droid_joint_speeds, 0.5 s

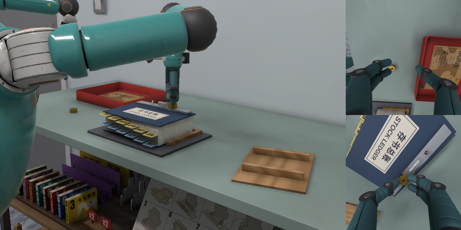R joints 110 63 -74 94 -81 92 -168, 536 -180 110, 0 0 -100, 72 69 0, 17, tips 0 -17 145, 12 16 147, -12 16 146. L joints 122 79 -95 98 -73 84 44, 515 287 122, -1 1 -100, 100 2 -1, 50, tips 0 34 145, 12 -33 147, -12 -33 146. Torso joints 416. Base. Camera -376 -979 406, 72 63 -28, 66 -75 1

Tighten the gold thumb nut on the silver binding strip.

[0.04, 0.00, -0.09, 0.02, 0.02, -0.07, 1.48, 1.00, 0.000, 0.005, -0.002, 0.000, -0.004, -0.002, 0.000, -0.005, -0.002, 0.00, 0.00, 0.00, 0.00, 0.00, 0.00, 0.00, 0.60, 0.000, 0.000, 0.000, 0.000, 0.000, 0.000, 0.000, 0.000, 0.000, -0.001, 0.000, 0.000, 0.000]
